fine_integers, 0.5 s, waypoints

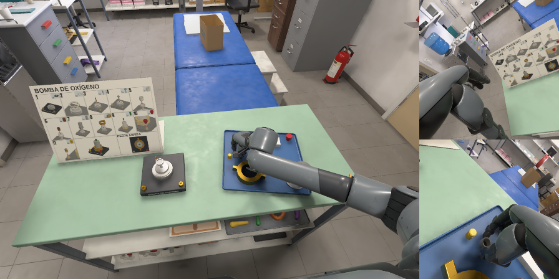R 581 -191 21, 0 0 -100, 98 17 0, 7, tips 17 30 124, 25 64 125, 6 44 75, -13 40 67. L 358 422 456, -1 0 -100, -95 -30 1, 96, tips 17 13 122, 29 -106 123, 6 -107 125, -18 -107 121. Base. Head -8 50. Camera 126 -10 678, 63 -9 -77, -14 -99 0
58065,-19119,2135,20181,24039,20,680,1685,3049,12383,2501,6365,12504,560,4393,7462,-1310,4025,6693,35834,42206,45563,25297,-18542,-89,9600,1686,1267,12195,2906,-10599,12348,560,-10691,12459,-1799,-10702,12099,0,0,0,-1375,8787

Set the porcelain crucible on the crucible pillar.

58036,-19146,2187,20260,23991,110,0,1778,3652,12179,2500,5752,12296,560,4396,7017,-1314,4030,6216,35851,42223,45557,25197,-18685,-74,9600,1683,1263,12196,2906,-10598,12349,560,-10690,12459,-1799,-10702,12099,15,0,-7,-1363,8783
